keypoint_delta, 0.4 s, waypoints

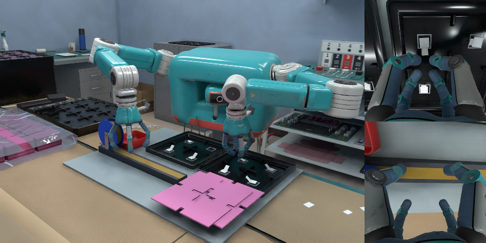R -154 397 965, 7 100 -6, 16 -7 -99, 77, tips 0 -46 123, 44 0 123, 0 45 123, -45 0 123. L 188 412 969, 15 98 16, 98 -16 7, 22, tips 0 18 123, 18 0 123, 0 -17 123, -18 0 123. Base. Camera 1219, 1 31 95, 100 -2 0

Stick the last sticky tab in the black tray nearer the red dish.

R501506508502498510491503499t500501500i501500500m500501500r499500500 L500500500500500500500500500t500500500i499500499m500500500r500500500 B500500500
